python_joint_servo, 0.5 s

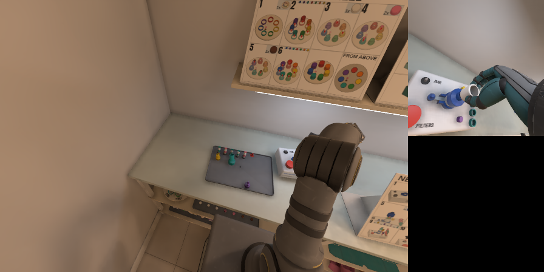R joints -12 33 -44 95 50 29 -37, 561 -189 188, 0 0 -100, 94 -34 0, 22, tips 13 22 104, 20 56 105, 5 56 105. Torso joints 584. Base. Head 17 49. Camera 15 182 734, 63 19 -75, 29 -96 0
arm.servo_j([-0.205, 0.577, -0.772, 1.653, 0.866, 0.513, -0.654])
arm.gripper.move(0.022)
arm.move_thumb(0.013, 0.022, 0.104)
arm.move_index(0.020, 0.056, 0.105)
arm.move_middle(0.005, 0.056, 0.105)
torso.move(0.584)
base.move(0.000, 0.000, 0.000)
head.move(0.299, 0.849)

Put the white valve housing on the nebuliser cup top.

arm.servo_j([-0.186, 0.576, -0.744, 1.668, 0.893, 0.495, -0.680])
arm.gripper.move(0.007)
arm.move_thumb(0.015, 0.044, 0.096)
arm.move_index(0.018, 0.045, 0.102)
arm.move_middle(0.005, 0.045, 0.101)
